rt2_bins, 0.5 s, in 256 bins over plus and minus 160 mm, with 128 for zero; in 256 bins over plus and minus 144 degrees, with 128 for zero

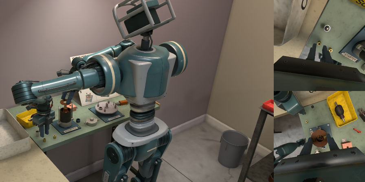R 390 195 993, 1 35 -94, 100 -2 0, 47. L 317 358 872, 0 0 -100, 32 -95 0, 22. Base. Camera -1000 973 1891, 65 -61 -46, -64 -76 11

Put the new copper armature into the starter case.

0 128 128 125 128 128 128 168 128 129 121 128 128 128 205 128 128 128
